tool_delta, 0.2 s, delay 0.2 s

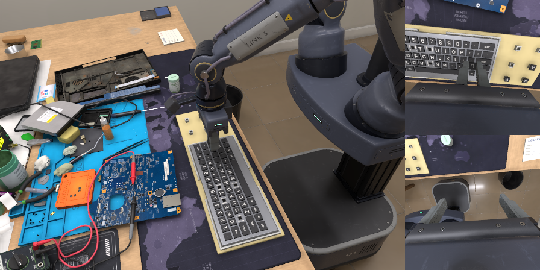R -6 291 967, 0 100 0, -26 0 97, 110. L -4 531 528, 0 100 0, -25 0 97, 14. Base. Camera 596, -4 69 72, 100 6 0

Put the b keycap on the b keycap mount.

R500500500500500500500 L482415506500500500486 B500500500
